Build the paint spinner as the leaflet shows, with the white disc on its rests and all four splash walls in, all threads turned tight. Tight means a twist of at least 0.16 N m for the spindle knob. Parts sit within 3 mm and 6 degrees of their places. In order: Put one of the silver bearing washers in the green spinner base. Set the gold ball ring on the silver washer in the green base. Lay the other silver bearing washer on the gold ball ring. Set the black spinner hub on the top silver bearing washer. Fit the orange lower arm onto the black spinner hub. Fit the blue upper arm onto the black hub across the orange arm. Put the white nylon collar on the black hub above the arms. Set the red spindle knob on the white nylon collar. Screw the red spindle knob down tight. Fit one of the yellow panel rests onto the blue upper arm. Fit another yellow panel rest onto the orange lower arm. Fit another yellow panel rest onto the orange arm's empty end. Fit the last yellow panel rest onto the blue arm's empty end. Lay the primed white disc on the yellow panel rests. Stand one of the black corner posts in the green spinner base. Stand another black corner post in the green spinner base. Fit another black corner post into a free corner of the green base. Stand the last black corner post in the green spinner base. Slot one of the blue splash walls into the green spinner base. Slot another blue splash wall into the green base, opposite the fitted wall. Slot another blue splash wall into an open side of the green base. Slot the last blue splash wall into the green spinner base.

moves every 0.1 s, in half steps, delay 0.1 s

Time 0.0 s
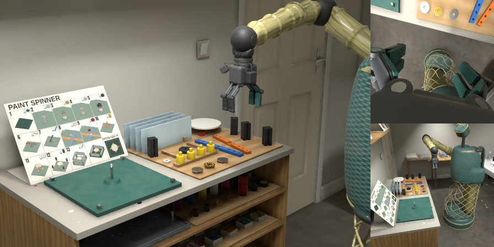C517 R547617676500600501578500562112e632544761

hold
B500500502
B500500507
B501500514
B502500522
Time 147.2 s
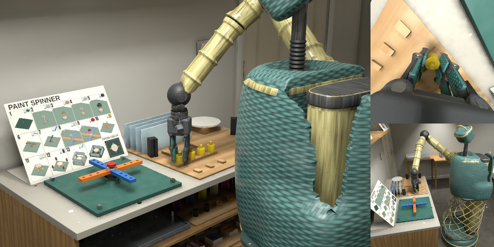C517 R495671709500600500404500527029e576526726

hold
hold
R500482500
R496464499
R481456492
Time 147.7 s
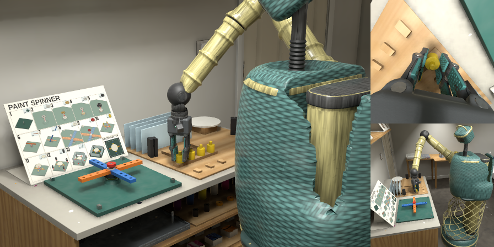C517 R495669710500600500404500527029e577526726

R462460483
R432464470
R411470461
R398474456
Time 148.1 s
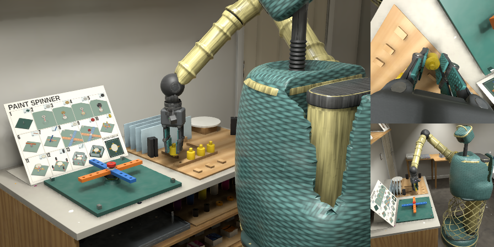C517 R487661706500600500404500527029e575524723

R391476453500500502500
R389478451
R385478450
R387480449
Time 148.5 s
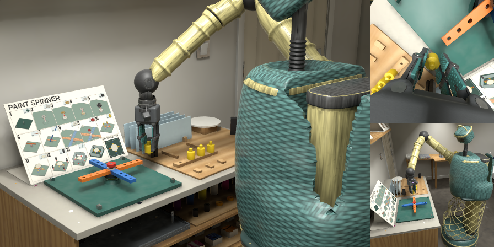C517 R464655696500600500404500527029e558527717

R387482451
R389484451
R393488453e421530449
R406494459
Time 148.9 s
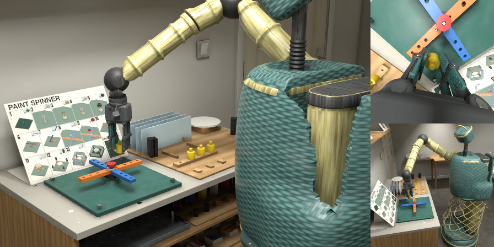C517 R439651685501600500404501527029e540533708

R423500465
R449510478e463538492
R472516489e480540515
R490510497e494526517
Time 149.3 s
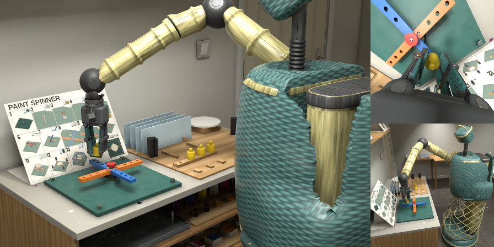C517 R423651678500600500404500527029e528541701

hold
hold
R500500500
hold
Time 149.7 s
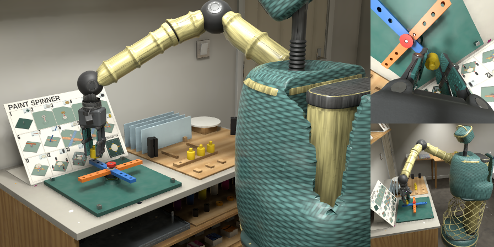C517 R421652677500600500404500527029e527544703

hold
hold
hold
hold
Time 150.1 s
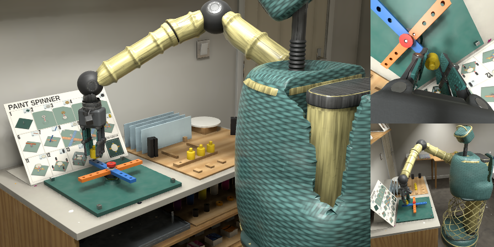C517 R421653677500600500404500527029e527544703

hold
hold
R504504514
R507508525502500500500
R507512525
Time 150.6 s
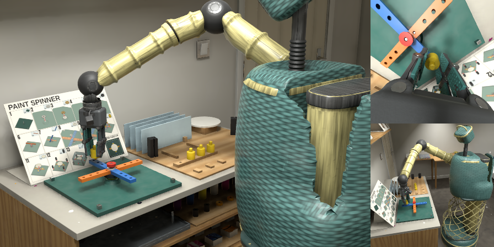C517 R421653679500600500404500527029e527544704

R506514515
R503514506
R502514500
R500514500
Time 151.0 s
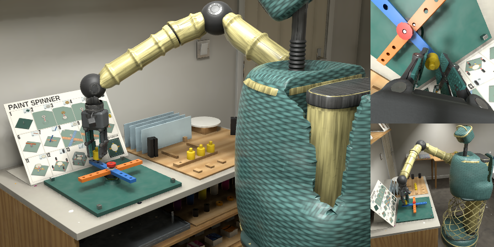C517 R422656682500600501404500527029e528545706

R500514500
R500512500
R500510500
hold
